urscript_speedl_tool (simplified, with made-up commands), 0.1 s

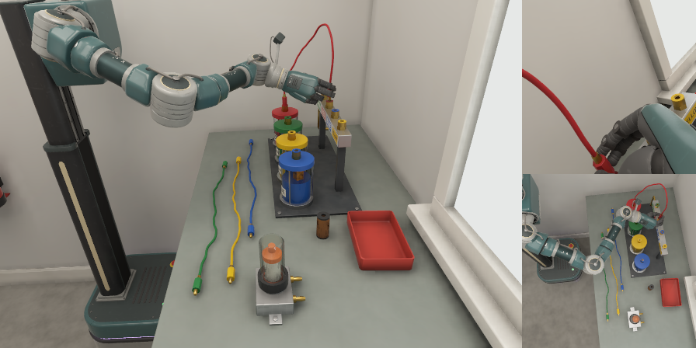R 186 311 1033, 78 45 45, 51 -3 -86, 10, tips 14 33 124, 23 58 126, 5 58 125, -10 43 56, -22 42 51. Base. Camera 1356, -2 49 87, 100 5 0

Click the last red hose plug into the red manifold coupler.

speedl(in_tool([-0.018, -0.004, 0.008, 0.00, 0.00, 0.00]), a=5)
rq_move(255)
set_thumb([0.000, 0.000, 0.000])
set_index([0.000, 0.000, 0.000])
set_middle([0.000, 0.000, 0.000])
set_ring([0.000, 0.000, 0.000])
set_little([0.000, 0.000, 0.000])
set_base([0.000, 0.000, 0.00])
